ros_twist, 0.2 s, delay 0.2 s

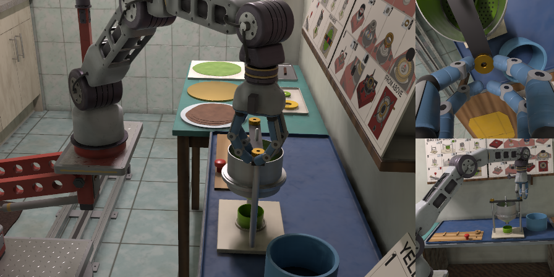R 759 -528 245, 0 0 -100, 94 -33 0, 20, tips 18 -18 147, 18 17 147, -18 10 143, -18 -9 144. Camera 694 -1388 675, -3 91 -42, 100 4 2

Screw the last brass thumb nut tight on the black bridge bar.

twist: {linear: {x: -0.015, y: 0.036, z: 0.000}, angular: {x: 0.00, y: 0.04, z: -2.21}}
gripper: {position: 0.005}
thumb: {thumb_x: -0.002, thumb_y: -0.005, thumb_z: -0.001}
index: {index_x: 0.000, index_y: 0.007, index_z: 0.000}
middle: {middle_x: 0.000, middle_y: 0.005, middle_z: -0.002}
ring: {ring_x: 0.000, ring_y: -0.007, ring_z: 0.000}
